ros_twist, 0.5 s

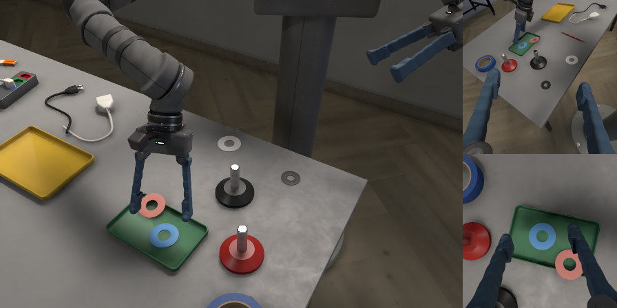R 612 -316 83, 47 -6 -88, -11 -99 0, 90. L 385 111 287, 23 -82 -52, -95 -7 -31, 124. Camera 1102 -141 702, -73 -5 -69, -7 100 0

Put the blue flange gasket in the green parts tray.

right_twist: {linear: {x: -0.058, y: 0.007, z: 0.072}, angular: {x: 0.00, y: 0.00, z: 0.00}}
right_gripper: {position: 0.100}
left_twist: {linear: {x: 0.000, y: 0.000, z: 0.000}, angular: {x: 0.00, y: 0.00, z: 0.00}}
left_gripper: {position: 0.124}
